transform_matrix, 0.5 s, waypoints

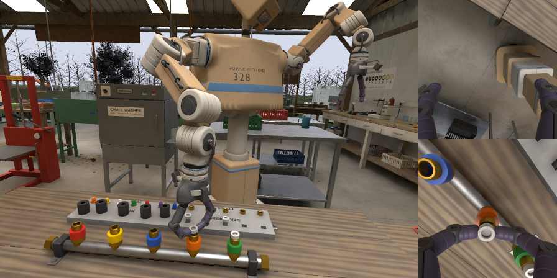R 435 -404 933, 0 0 -100, -25 97 0, 16, tips 0 -18 129, 0 15 130. L 303 360 1261, 0 0 -100, 0 -100 0, 126, tips 0 75 146, 0 -74 147. Base. Camera 848 -580 1275, -87 44 -23, 44 90 4
right matrix: -0.968 -0.250 0.000 0.435 -0.250 0.968 -0.001 -0.404 0.000 -0.001 -1.000 0.933; gripper: 0.016; thumb: 0.000 -0.018 0.129; index: 0.000 0.015 0.130
left matrix: 1.000 0.000 -0.002 0.303 0.000 -1.000 -0.001 0.360 -0.002 0.001 -1.000 1.261; gripper: 0.126; thumb: 0.000 0.075 0.146; index: 0.000 -0.074 0.147
base: 0.000 0.000 0.000

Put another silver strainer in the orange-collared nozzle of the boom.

right matrix: -0.968 -0.250 0.002 0.435 -0.250 0.968 -0.002 -0.403 -0.001 -0.003 -1.000 0.927; gripper: 0.022; thumb: 0.000 -0.021 0.130; index: 0.000 0.018 0.130
left matrix: 1.000 0.000 -0.001 0.303 0.000 -1.000 -0.001 0.360 -0.001 0.001 -1.000 1.261
